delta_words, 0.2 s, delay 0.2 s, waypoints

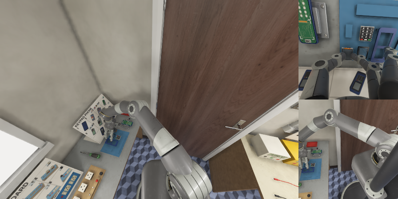R -364 950 502, 0 100 0, -25 0 -97, 13, tips 0 -19 176, 30 108 170, 0 17 178, -30 100 174. Base. Camera 1000, 0 71 70, 100 0 0

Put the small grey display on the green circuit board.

R up 1 near 1 tipnear 1 close 13t500504499i500496502m500494498r500500500 B500500500
